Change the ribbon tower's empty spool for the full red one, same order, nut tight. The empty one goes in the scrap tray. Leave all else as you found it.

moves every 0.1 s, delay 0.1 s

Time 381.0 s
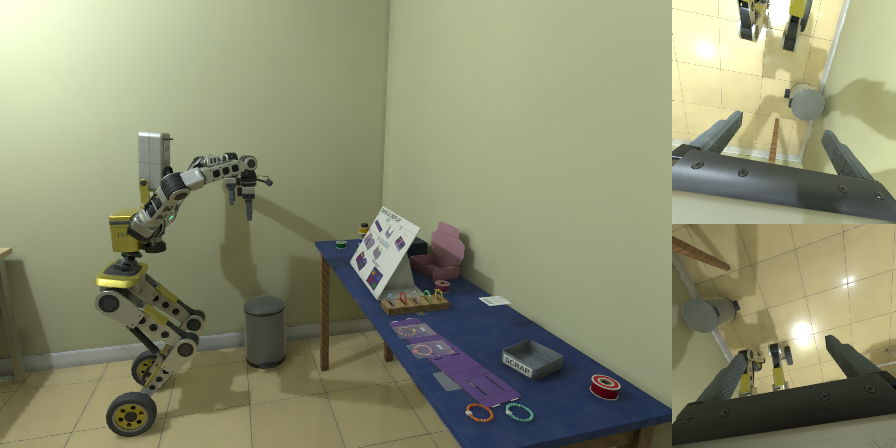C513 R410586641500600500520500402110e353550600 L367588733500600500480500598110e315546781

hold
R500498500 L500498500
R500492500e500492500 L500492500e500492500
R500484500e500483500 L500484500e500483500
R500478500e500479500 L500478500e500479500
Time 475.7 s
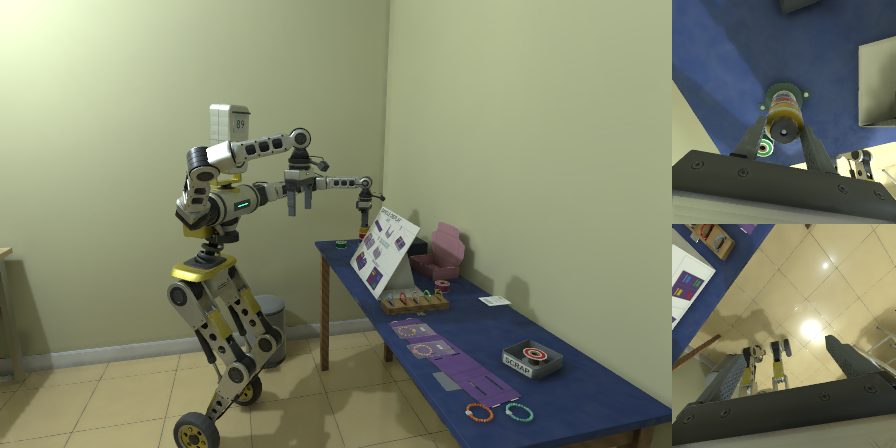C513 R472560542500600500469500405110e402524534 L535615729500600499485499401048e463563739

L500500500501441500500
L500500500500442499500
L499501500500441500500
L500500500500441500500
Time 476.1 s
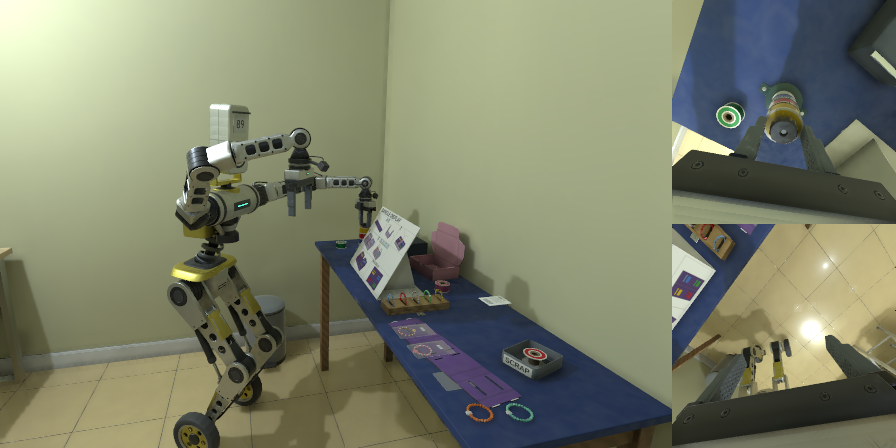C513 R472560542500600500469500405110e402524534 L534615729500600500568500426048e463562739

L500500500500441500500
L500500500500441500500e500496499
L500500500500442500500
L500499500500442499500
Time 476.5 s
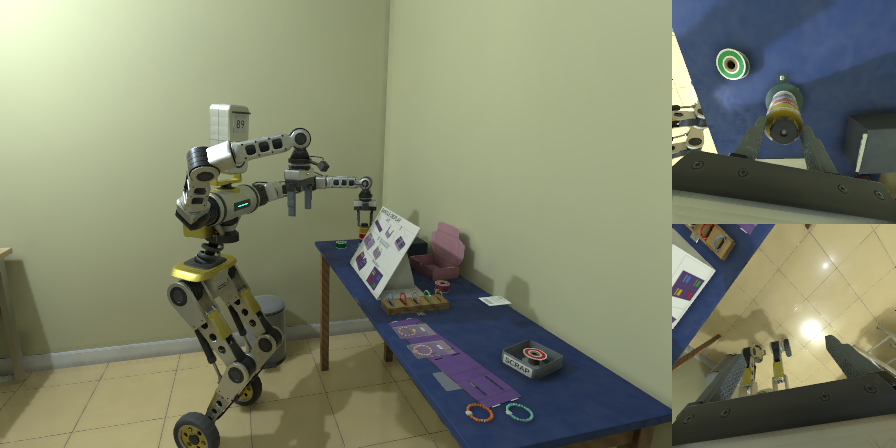C513 R472560542500600500469500405110e402524534 L534615729500600500600500507048e463562739

L500500500500441500500
L500500500500441500500
L500500499500445500500
L500500500500466500500
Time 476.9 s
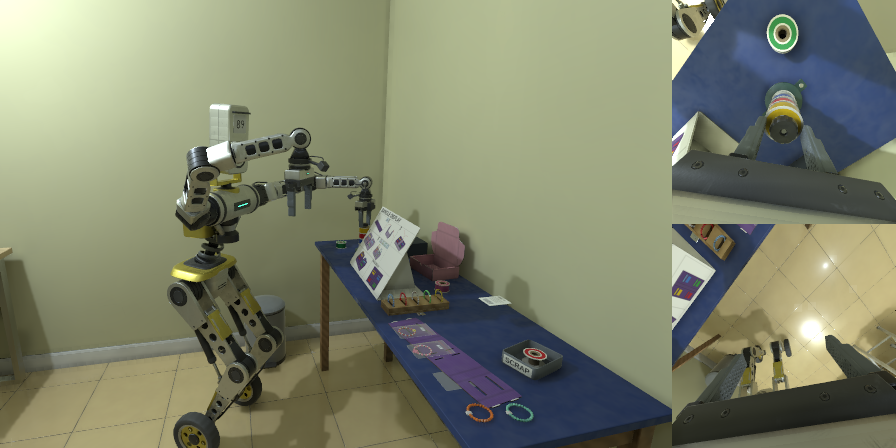C513 R472560542500600500469500405110e402524534 L534615729500600500558500582048e463562739

L500500500500488500500
L500500500
hold
L500500500500501500473
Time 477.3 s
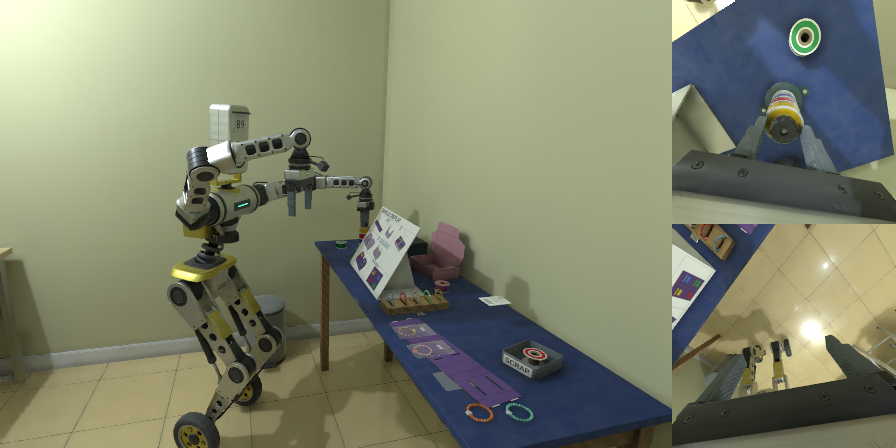C513 R472560542500600500469500405110e402524534 L534615729500600500540500592048e463562739

hold
hold
hold
L500500500500504500500
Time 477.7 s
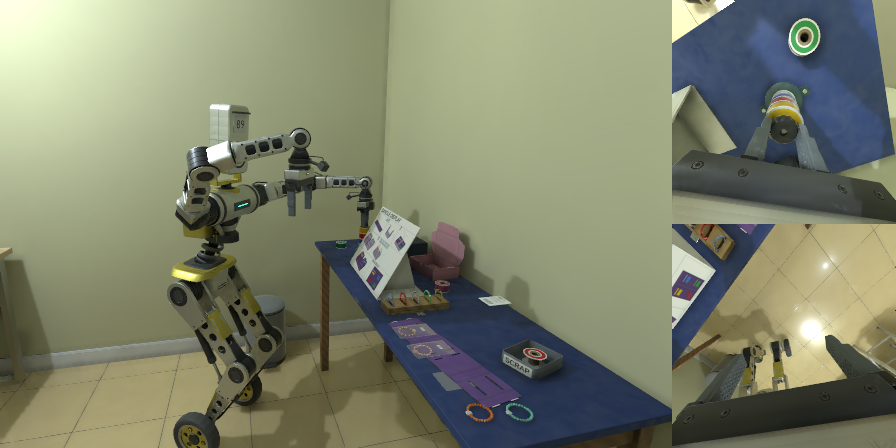C513 R472560542500600500469500405110e402524534 L534615729500600500540500592034e463562739

L500500500500525500500
L500500500500547500500e500498500
L500500500500557500500
L500500500500558500500
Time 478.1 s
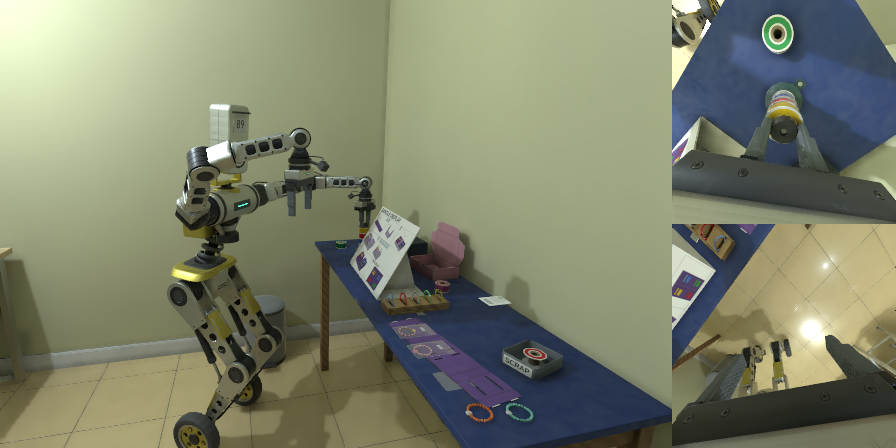C513 R472560542500600500469500405110e402524534 L534615729500600500578500563034e463562739

L500500500500558500500
L500500501500559500500
L500500501500559500500
L500500500500559500500
